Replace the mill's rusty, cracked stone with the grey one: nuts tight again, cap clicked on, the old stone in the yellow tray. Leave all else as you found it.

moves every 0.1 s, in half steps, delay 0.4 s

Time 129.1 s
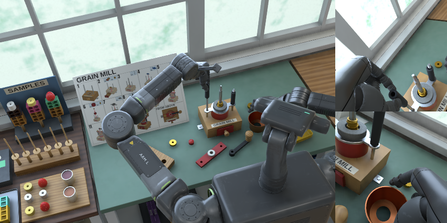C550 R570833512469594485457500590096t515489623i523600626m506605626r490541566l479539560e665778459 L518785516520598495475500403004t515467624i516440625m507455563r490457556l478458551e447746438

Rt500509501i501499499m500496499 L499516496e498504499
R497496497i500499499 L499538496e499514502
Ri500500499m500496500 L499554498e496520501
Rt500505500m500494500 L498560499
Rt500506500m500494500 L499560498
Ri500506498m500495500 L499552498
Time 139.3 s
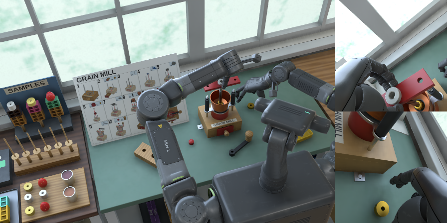C550 R566836538500600500406500535096t515489623i523603625m506604625r490541566l479539560e642783475 L532784519500600500527500404028t515476624i524433625m506433625r490457556l478459551e473737449

Rt500509500i500492499m500488500 L499526496
Ri500490500m500488500 L499526498
Rt500503498i500489500m500488500 L499524498
R499498498t500508500i500490500m500495500 L499520498e503508503
Rt500511500i500496500m500496500 L499518496e503506503
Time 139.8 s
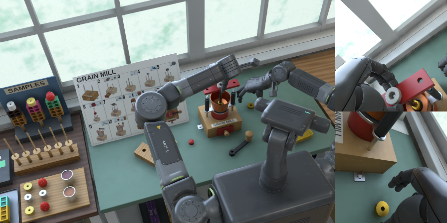C550 R566836538500600500406500535074t515502627i523592626m506591625r490541566l479539560e642783475 L531790520501600502527501404028t515476624i524433625m506433625r490457556l478459551e471741450

Rt500501500 L499514496e502502501
Rt500505499i500497499m500495499r500500499l500501499 L497508497e501506502
Rt500502500i500498500m500499500r500499500l500501500 Le502500501
Rt500505500
Rt500504500i500498500m500499500
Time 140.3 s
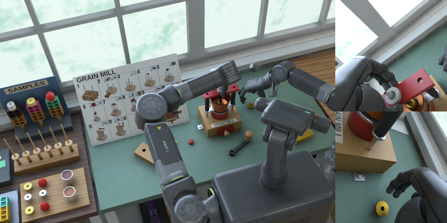C550 R566836538500600500406500535051t515512625i523579626m506579625r490541566l479539560e642783475 L532796520501600501527501404028t515476624i524433625m506433625r490457556l478459551e471743450

Rt500502500i501500500m500501500
Rl500499500
L499498498
Ri500501500 L499504498
L499512496
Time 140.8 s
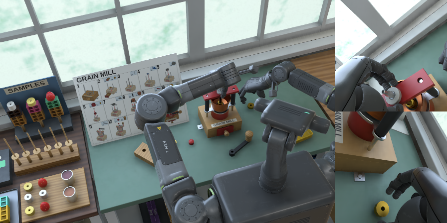C550 R566836538500600500406500535045t515516624i524576625m506577625r490540566l478539560e642783475 L531797520501600501527501404028t515476624i524433625m506433625r490457556l478459551e471743450

L499514496
L497510497
hold
hold
hold
Lt500491498i499504499m500504499
